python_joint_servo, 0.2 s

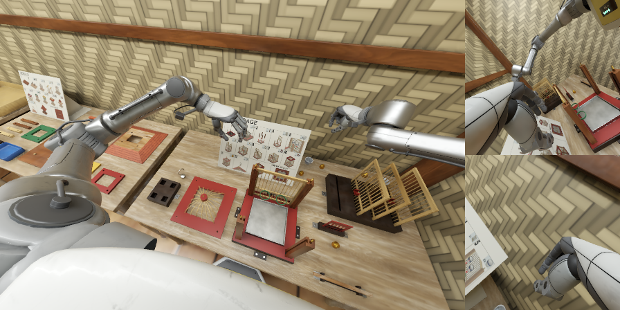R joints 76 64 -92 99 38 -28 66, 771 -231 289, 22 8 -97, 90 36 24, 5, tips 16 35 134, 17 65 135, 7 47 80, -11 43 70. L joints 38 61 -27 121 110 -62 -36, 533 153 328, 1 -34 -94, -2 94 -34, 44, tips 14 -20 134, 25 -81 136, 6 -81 135, -11 -82 131. Torso joints 820. Base. Camera 130 23 735, 61 20 -77, 31 -95 0
right.servo_j([1.319, 1.119, -1.600, 1.730, 0.664, -0.496, 1.150])
right.gripper.move(0.005)
right.move_thumb(0.016, 0.035, 0.134)
right.move_index(0.017, 0.065, 0.135)
right.move_middle(0.007, 0.047, 0.080)
right.move_ring(-0.011, 0.043, 0.070)
left.servo_j([0.670, 1.064, -0.472, 2.109, 1.921, -1.074, -0.633])
left.gripper.move(0.044)
left.move_thumb(0.014, -0.020, 0.134)
left.move_index(0.025, -0.081, 0.136)
left.move_middle(0.006, -0.081, 0.135)
left.move_ring(-0.011, -0.082, 0.131)
torso.move(0.820)
base.move(0.000, 0.000, 0.000)

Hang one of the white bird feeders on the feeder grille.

right.servo_j([1.155, 1.063, -1.497, 1.668, 0.465, -0.500, 1.245])
right.gripper.move(0.006)
right.move_thumb(0.016, 0.034, 0.135)
right.move_index(0.017, 0.067, 0.135)
right.move_ring(-0.011, 0.043, 0.071)
left.gripper.move(0.045)
left.move_thumb(0.014, -0.021, 0.134)
left.move_index(0.025, -0.080, 0.135)
left.move_middle(0.006, -0.081, 0.136)
